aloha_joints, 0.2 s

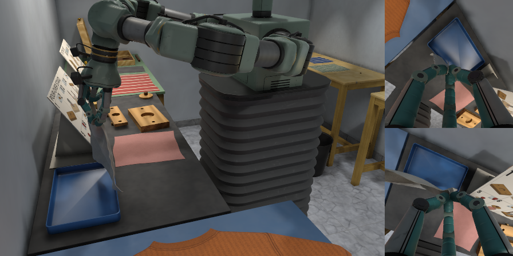R joints 107 12 -96 89 -123 92 -30, 586 23 289, 40 10 -91, -11 -98 -15, 0, tips 0 -7 148, 9 5 148, -5 2 146. L joints 104 36 -92 91 -124 107 11, 587 197 289, 24 0 -97, 95 -18 24, 0, tips 0 6 148, 8 -8 148, -7 -1 147. Torso joints 365. Base. Camera 590 985 607, -28 -86 -42, -95 32 -1
[1.818, 0.630, -1.603, 1.597, -2.171, 1.866, 0.194, 0.00, 0.000, 0.006, 0.148, 0.008, -0.008, 0.148, -0.007, -0.001, 0.147, 1.862, 0.208, -1.681, 1.553, -2.145, 1.598, -0.524, 0.00, 0.000, -0.007, 0.148, 0.009, 0.005, 0.148, -0.005, 0.002, 0.146, 0.365, 0.000, 0.000, 0.000]

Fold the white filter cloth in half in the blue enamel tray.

[1.813, 0.576, -1.598, 1.561, -2.160, 1.856, 0.174, 0.03, 0.000, -0.009, 0.139, -0.010, 0.005, 0.136, 0.010, 0.006, 0.136, 1.870, 0.258, -1.690, 1.601, -2.154, 1.612, -0.491, 0.03, 0.000, 0.007, 0.140, -0.011, -0.005, 0.135, 0.009, -0.006, 0.136, 0.365, 0.002, -0.001, 0.026]
